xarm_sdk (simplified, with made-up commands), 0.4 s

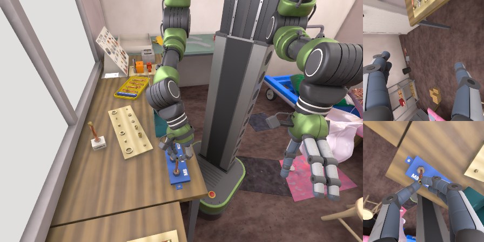R 419 69 118, 3 -7 -100, 8 -99 7, 7, tips 0 -14 146, 12 4 141, -12 16 146. L 380 389 273, 62 35 -71, -61 -35 -71, 126, tips 0 75 145, 12 -74 147, -12 -74 147. Base. Camera 697 317 601, -58 -49 -65, -65 76 1
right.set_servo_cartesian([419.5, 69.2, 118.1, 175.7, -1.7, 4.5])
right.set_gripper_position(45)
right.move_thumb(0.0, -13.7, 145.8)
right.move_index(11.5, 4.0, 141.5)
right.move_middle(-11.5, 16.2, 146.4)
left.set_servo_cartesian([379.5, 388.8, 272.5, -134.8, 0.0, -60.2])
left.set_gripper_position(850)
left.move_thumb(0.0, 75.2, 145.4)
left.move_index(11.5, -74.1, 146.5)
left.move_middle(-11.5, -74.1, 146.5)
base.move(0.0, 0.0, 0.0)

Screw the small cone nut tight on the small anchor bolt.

right.set_servo_cartesian([419.5, 66.2, 118.4, 175.7, -1.7, 4.4])
right.set_gripper_position(0)
right.move_thumb(0.0, 1.8, 139.6)
right.move_index(11.5, -15.5, 129.7)
right.move_middle(-11.5, 16.1, 146.4)
